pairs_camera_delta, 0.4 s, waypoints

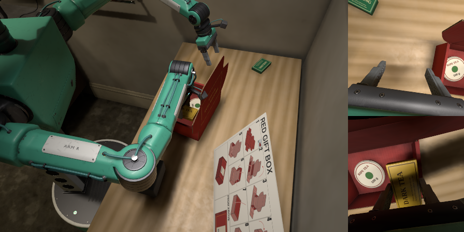R 40 -23 993, 8 61 79, -47 72 -52, 55. L 179 -275 1130, 38 67 63, -46 73 -50, 85. Base. Camera 905, -8 -60 -80

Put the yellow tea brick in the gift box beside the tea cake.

R: position x=+17 y=-6 z=+17 rotation rx=+0.3 ry=+0.4 rz=-0.4 grip=-10 | L: position x=-1 y=+0 z=-1 | base forward=+0 left=+0 turn_left=+0.0
